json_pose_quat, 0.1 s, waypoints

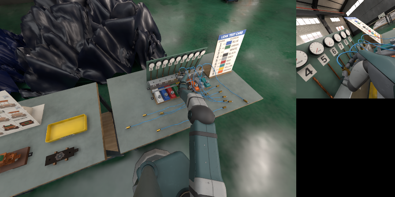R 437 758 904, -15 96 -25, 98 16 5, 1, tips 17 38 106, 18 62 107, 7 45 62. Base. Head 70 60. Camera -37 236 1565, 17 47 -87, 94 -34 0
{"arm": {"position": [0.437, 0.758, 0.904], "rotation": [0.454, -0.499, -0.614, -0.411], "gripper": 0.001, "thumb": [0.017, 0.038, 0.106], "index": [0.018, 0.062, 0.107], "middle": [0.007, 0.045, 0.062]}, "base": [0.000, 0.000, 0.000], "head": [1.226, 1.046]}

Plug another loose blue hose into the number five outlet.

{"arm": {"position": [0.436, 0.760, 0.896], "rotation": [0.456, -0.498, -0.610, -0.415], "gripper": 0.000, "thumb": [0.018, 0.046, 0.101], "index": [0.019, 0.055, 0.104]}, "base": [-0.001, 0.000, 0.000], "head": [1.215, 1.044]}
